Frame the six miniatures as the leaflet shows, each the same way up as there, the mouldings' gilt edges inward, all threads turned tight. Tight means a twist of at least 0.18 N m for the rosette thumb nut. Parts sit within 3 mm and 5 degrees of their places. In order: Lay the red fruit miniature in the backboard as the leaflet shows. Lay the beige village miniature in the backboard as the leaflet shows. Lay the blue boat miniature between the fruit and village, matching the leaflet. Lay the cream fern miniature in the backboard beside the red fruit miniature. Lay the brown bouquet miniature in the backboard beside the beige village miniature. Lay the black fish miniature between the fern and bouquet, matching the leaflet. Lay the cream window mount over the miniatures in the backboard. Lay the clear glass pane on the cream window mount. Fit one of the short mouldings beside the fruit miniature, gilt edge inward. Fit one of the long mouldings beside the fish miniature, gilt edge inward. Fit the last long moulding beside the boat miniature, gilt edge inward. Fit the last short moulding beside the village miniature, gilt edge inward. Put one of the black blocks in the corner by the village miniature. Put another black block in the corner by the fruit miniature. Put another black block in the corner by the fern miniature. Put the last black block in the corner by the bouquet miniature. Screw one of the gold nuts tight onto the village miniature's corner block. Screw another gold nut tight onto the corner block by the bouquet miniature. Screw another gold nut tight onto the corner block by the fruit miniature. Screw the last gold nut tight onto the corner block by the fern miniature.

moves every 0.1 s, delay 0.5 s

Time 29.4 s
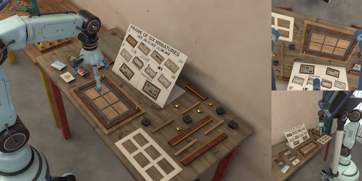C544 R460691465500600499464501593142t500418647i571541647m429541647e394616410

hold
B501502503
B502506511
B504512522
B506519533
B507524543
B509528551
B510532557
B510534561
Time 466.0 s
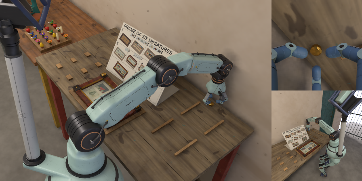C544 R605763498503600503408502540037t500473632i523513633m477513633e529676457

R500502500
hold
hold
Rt500505501i496498501m505498500
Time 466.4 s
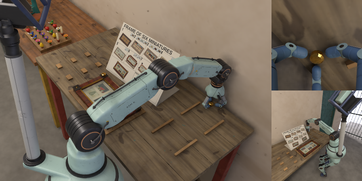C544 R606769499503600503408502540037t500473632i523513633m477513633e531681458

hold
Rt500504500i496498500m505498499
Rt500503500i495498500m505497500
Rt500503500i496498500m504497500
Rt500503500i496498500m504497500
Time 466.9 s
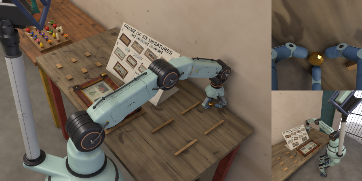C544 R606770499503600503408502540036t500474632i523512632m477513633e531681458

Rt500499499i499500500m501499499
Rt500501498i497498498m504498497
Rt500503497i496498497m505497496
Rt500504498
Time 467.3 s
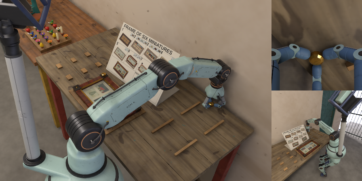C544 R606770499503600503408502540024t500479633i517510632m483510633e531681458

Rt500503499i496498498
Rm504498498
hold
R500499500
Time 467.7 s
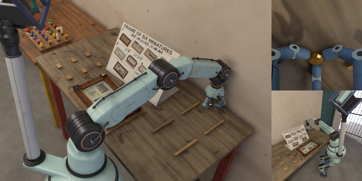C544 R606770499503600503408502540023t500479632i516509632m484509632e531681458

R500490500
R500479500500499500500
R496466499
R490459497500497500500
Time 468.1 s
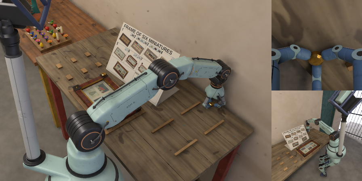C544 R606770499503600503408502540021t500480632i516509632m485509632e531681458

R473467492500492500500
R456483487500487501500
R447493485499485501500
R445498484499485501500
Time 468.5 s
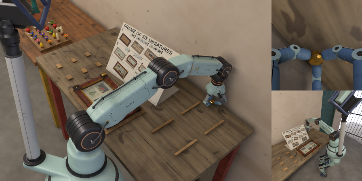C544 R606764499503600503408502540021t500480632i516509632m485509632e530679458

R445500484499485501500
R446500484499484500500
R446500485499484500500
R445499484499484501500
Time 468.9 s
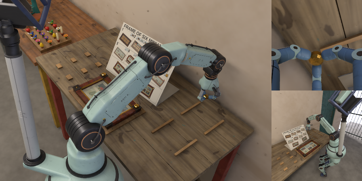C544 R592752495503600504404502526021t500480632i516509632m485509632e521660455

R446499485499485501500
R447500485499485501500
R445500487499484501500
R444500489499484501500
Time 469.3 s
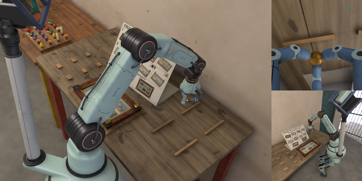C544 R567752489503600504400503503021t500480632i516509632m485509632e505642452

R445499493499484501500
R444499496500483501500
R445500501500484501500i496497498m504498499
R444500505499484501500
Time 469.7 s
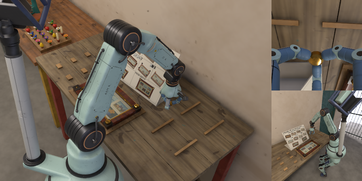C544 R543752483502600503402502479021t500480632i516509632m485509632e491631447

R444499509499483501500
R445499513500483501500
R446499517500484501500
R447499521499484501500
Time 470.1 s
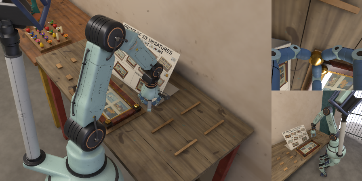C544 R519752480501600503410502456021t500480632i516509632m485509632e478624442

R449499525499484501500
R450500527500484501500
R449500528500484501500
R450500528500485501500
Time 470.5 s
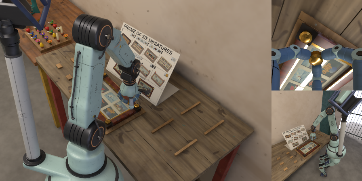C544 R495752485501600502424502435021t500480632i516508632m485509633e468621438

R450499529500485501500
R450499529500485501500i495498497m503497498
R450500529500485501500
R450500530500484501500
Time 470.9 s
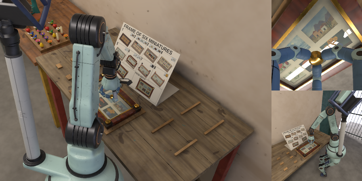C544 R473752496501600501443501418021t500480632i516508632m485509633e464621441

R451500529500485501500
R453499527500486501500
R463500521500489501500
R474500515501492501500
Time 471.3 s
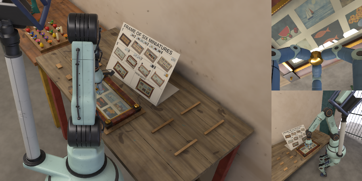C544 R451751509501600500463501407021t500480632i516508632m485509633e459624449

R487500508501496501500
hold
hold
hold
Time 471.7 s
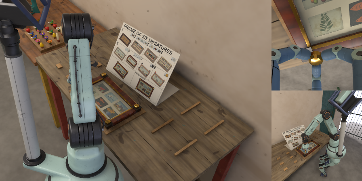C544 R431751521501600500485500401021t500480632i516508632m485508633e451629459

hold
R500508499
R499515499
R499517499
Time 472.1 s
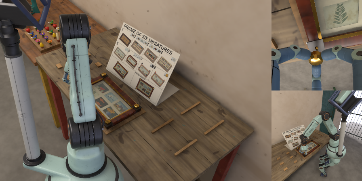C544 R426751523500600500490500401021t500480632i516508632m485508633e448632462

R499515499
R500511499
R500507500
hold
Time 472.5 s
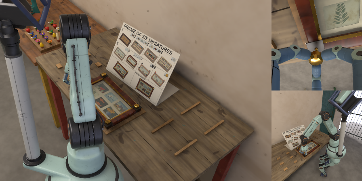C544 R426754523500600500490500401021t500480632i516508632m485508633e448632462

hold
hold
R500500500
hold
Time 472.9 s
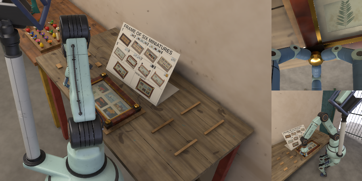C544 R426759523500600500490500401021t500480632i516509632m484509633e447635466

R500501500m504497497
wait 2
R500500500500513500500i496497498m505497497
R500500500500528500500t500503499i495496497m506497497
R500500500499541500500
R501500500499550500500
R501500501500554500500
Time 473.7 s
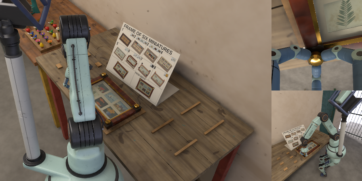C544 R426760523500600500490500401021t500480632i515509631m485508632e447635466

R501500500500556500500
R501500500499556501500
R501500500499556501500i495498497m505494496
R502500500499556500500
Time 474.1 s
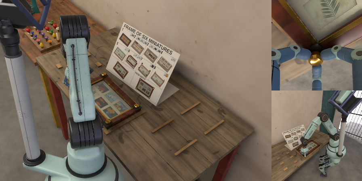C544 R425760523500600500445500416020t500480632i516507631m485509632e447635466

R502500499499556500500i494498497
R502500499500556500500
R502500499500556500500
R501500499499556501500
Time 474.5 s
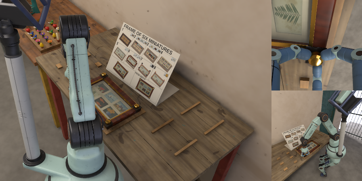C544 R425760523500600500401500485020t500481632i516508631m485510632e447635466

R501500499499556501500i494496497
R502500498500557500500
R501500498500556500500i494497497
R501500498499556501500
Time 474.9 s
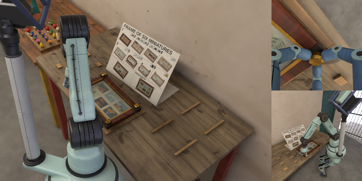C544 R425760523500600501423500564020t500481632i515509631m485510632e447635466

R501500498499557501500
R501500498499557500500
R500500498500557500500t500503498
R500500499500556500500
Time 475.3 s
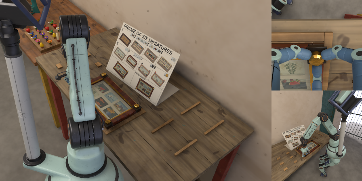C544 R426760523500600501498499600020t500481632i516508632m485509632e447635466

R500499499500555500500
R500499499499556500500
R500499499499557500500
R500498499500556500500
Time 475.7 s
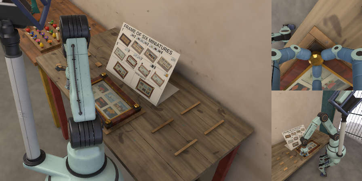C544 R426760523500600500574500567020t500480632i516508632m485509632e447635466

R499498499500554500500
R499498500500548500500
R499498500500539500500
R500498500500522500500
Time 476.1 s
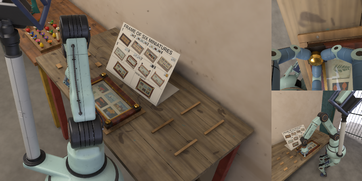C544 R426760523500600500599500489020t500480632i515508632m485509632e447635466

hold
hold
R500500500500500500500
hold
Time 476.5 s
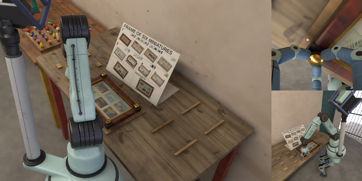C544 R426760523500600500564500424020t500480632i515508632m485509632e447635466

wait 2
R500498500500487500500i495498497m504495497
R500498501500473500500t500501499i498499499m502498499
R499497501500460500500t500499500i501500500m500501500
R499497500501450500500t500497500i503501500m499502500
R500498500501446500500t500496499i504501499m497503499
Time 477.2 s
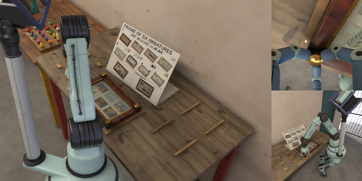C544 R426760523500600500554500416020t500480632i515508632m485508632e447635466

R500499500500444500500
R500500500500445500500t500499500
R500500500500445500500i502502500m498501500
R500500500500445500500i501502501
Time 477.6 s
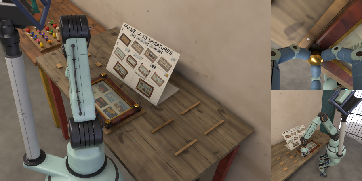C544 R426760523500600500581500441022t500479633i516509632m483508633e447635466

R500500500500446500500
R500500500501444500500i501501501
R500500500501445500500
R500500500500445500500
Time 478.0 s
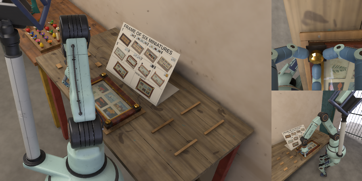C544 R426759523500600500598500519029t500475632i519510631m481511632e447635465

R500500500500445500500
R500501500500445500500
R500500500500444500500
R500500500501445500500
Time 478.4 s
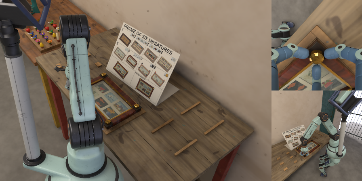C544 R426759523500600500552500585031t500476632i520512632m479512632e447634465

R500500500501446500500
R500500500500446499500
R500500500500445499500
R500500500501445500500
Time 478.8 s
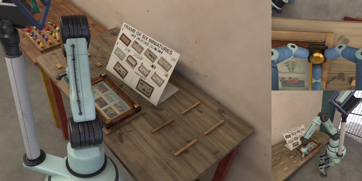C544 R426759523500600500472500596032t500476632i521512632m479512632e447635466

R500500500501444500500
R500500500500445500500
R500500500500445500500
R500500500501445500500
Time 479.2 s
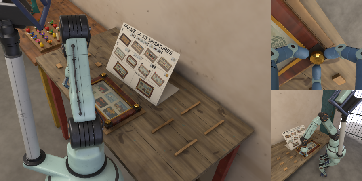C544 R426759523500600500410500544032t500476632i521512632m479512632e447635466

R500500500501445500500
R500500500500445500500
R500501500500446500500
R500501500501453500500
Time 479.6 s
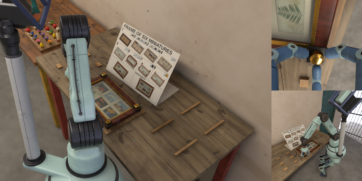C544 R426759523500600500407500463032t500476632i521512632m479512632e447635466

R500501500501462500500
R500501500500479500500
hold
hold
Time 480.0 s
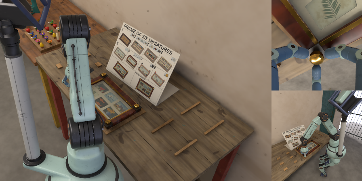C544 R426759523500600500464500407032t500476632i521512632m479512632e447635466

hold
Rt500505500i496498500m504498500
hold
Rt500505500i496498500m504498500
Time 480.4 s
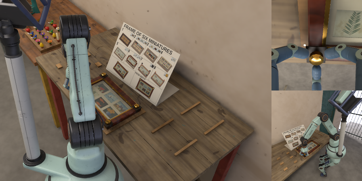C544 R426760523500600500519500402032t500476632i521512632m479512632e447635466

Rt500504500i496497500m504498500
Rt500498500i496497500m500501500
Rt500499499i499499499m502499499
Rt500502498i497498497m504497497
R500500500t500504497i496498496m506496496
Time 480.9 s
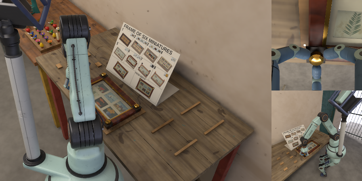C544 R426760523500600500519500402026t500479633i518511633m482510632e447635466

R500500500500507500500t500504498i495497497m506497497
R500499500500519500500
R500499500500533500500
R500499500500545500500i495498498
R501499500500552500500m505496497
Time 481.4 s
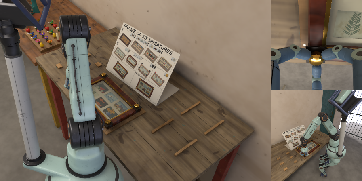C544 R426760523500600500519500402022t500480632i516509632m483509632e447635466

R501499500500555500500t500504498i494498496m506496496
R501499500499555500500i493497496m507495496
R501499500499555500500t500504498m507495495
R501499500499555500500
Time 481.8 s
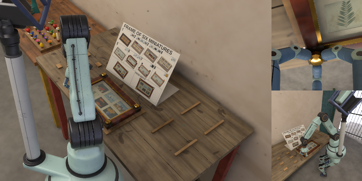C544 R426760523500600500482500402021t500481632i516508632m484510632e447635466

R501499500500556500500
R501499500500555500500
R501499500500555501500m507494495
R501499500500555501500
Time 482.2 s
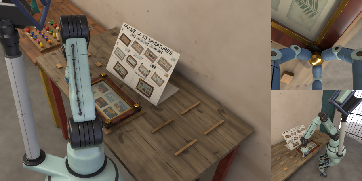C544 R426760523500600500416500446021t500481632i515509632m484510633e447635466

R501499500499555500500
R501499500499555500500
R501499499500555501500
R501499499500555501500
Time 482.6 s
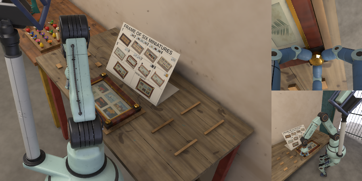C544 R426760523500600500403500526021t500482632i516509632m484510633e447635466

R501499499499555500500
R501500499499555500500
R501500499500554500500
R501499499500555500500
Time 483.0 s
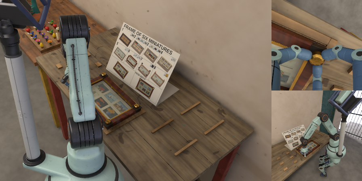C544 R426760523500600500454500589021t500481632i516509632m485510632e447635466

R501499499500555500500
R501499499500555501500
R500499499500556501500
R500499499499555500500
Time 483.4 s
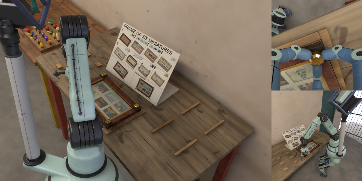C544 R426760523500600500535500594021t500481632i516509632m485510632e447635466

R500499499499555500500
R500500499500554500500
R500499499500554500500
R500499500499550500500
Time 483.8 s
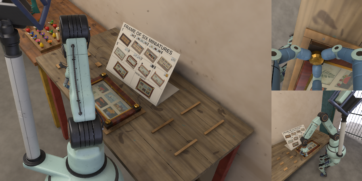C544 R426760523500600501593500537021t500481632i516509632m485509632e447635466

R500499500500543500500
R500499500500529500500
R500499500500513500500
hold
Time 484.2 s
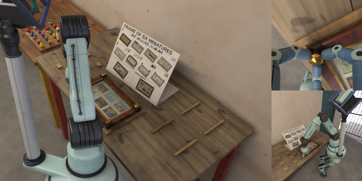C544 R426760523500600500590500456021t500481632i516508632m485509632e447635466

hold
hold
hold
hold
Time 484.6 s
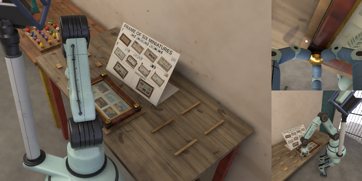C544 R426760523500600500554500416021t500481632i516508632m485509632e447635466

R500498500
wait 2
R500498500500488500500i495498497m504497497
R500498500500473500500t500501499i498499499m502499499
R500498500500460500500t500499500i501500500m500501500
R500498500500450500500t500497500i503501500m498502500
R500498500500446500500t500496500i504502500m497502500
R500499500500445500500
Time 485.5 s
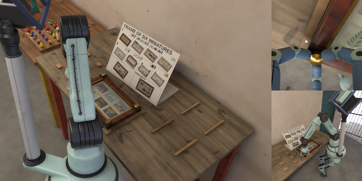C544 R426760523500600500554500416021t500481632i516508632m485509632e447635466

R500500500500445500500m498501500
R500500500500445500500m498501500
R500500500500445500500i501501500
R500500500501445501500
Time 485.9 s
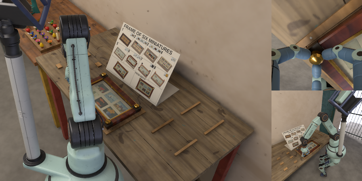C544 R426759523500600500591500458024t500479633i517510633m483510633e447635466

R500500500500445501500
R501500500500445500500
R501500500501445499500
R500500500501445500500
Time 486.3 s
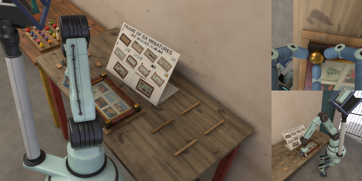C544 R426759523500600500592500539031t500476633i520511633m480512633e447635466

R500500500500445500500
R500500500500446500500
R500500500500446500500
R500500500501445499500
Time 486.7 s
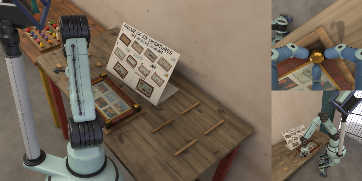C544 R426759523500600500533500594032t500476633i521512633m479512633e447635466

R500500500501445499500
R500500500500445500500
R500500500500444500500
R500500500500444500500
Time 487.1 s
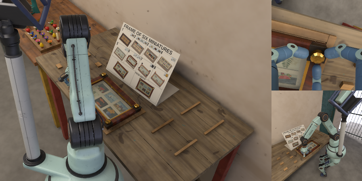C544 R426759523500600500453500588032t500476633i521512633m479512633e447634465

R500500500501446500500
R500500500501445500500
R500500500501444499500
R500500500500445499500
